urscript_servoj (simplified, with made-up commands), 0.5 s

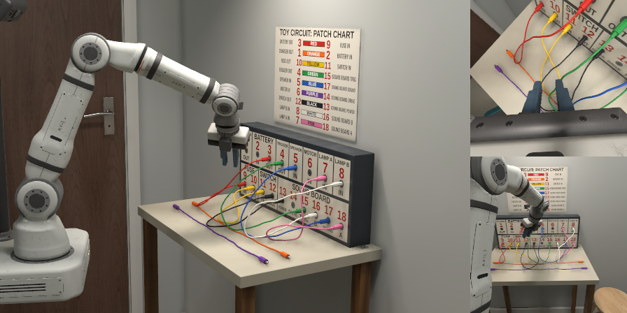R joints -1 16 100 34 60 -82, 585 119 183, 12 49 -86, 92 -37 -8, 22. Torso joints 359. Base. Camera 327 -1771 592, 14 97 -20, 99 -14 1
servoj([-0.0196, 0.2821, 1.7387, 0.5931, 1.0530, -1.4270])
rq_move(205)
set_torso([0.359])
set_base([0.000, 0.000, 0.0000])

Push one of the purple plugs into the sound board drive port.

servoj([-0.1860, 0.2237, 1.9437, 0.6345, 0.9971, -1.6978])
